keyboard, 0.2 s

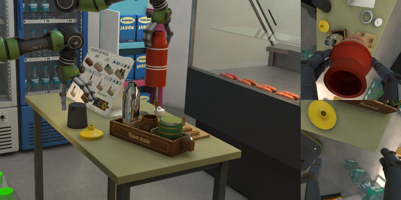R -246 490 1624, 35 91 -23, 78 -42 -47, 126, tips 0 -75 146, 12 74 147, -12 74 147. L 43 300 1864, -9 99 -9, 77 13 63, 81, tips 0 49 145, 12 -49 147, -12 -49 146. Base. Camera 666, 1 28 96, 100 -5 0

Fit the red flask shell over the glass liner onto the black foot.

R> d2 f1 s2 L> d2 f1 s2 x15 B 1 -1 0.0
